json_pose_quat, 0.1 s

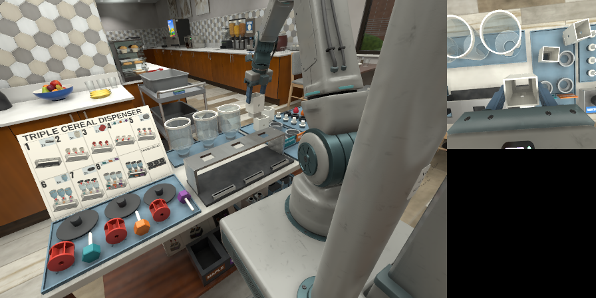R 570 -172 240, 22 2 -98, 8 -100 -1, 61. Base. Camera -144 337 502, 78 -37 -50, -46 -88 -7
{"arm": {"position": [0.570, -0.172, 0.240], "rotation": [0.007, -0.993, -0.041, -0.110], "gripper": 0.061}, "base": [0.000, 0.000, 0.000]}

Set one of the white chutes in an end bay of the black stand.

{"arm": {"position": [0.515, -0.154, 0.240], "rotation": [0.008, -0.993, -0.041, -0.106], "gripper": 0.053}}
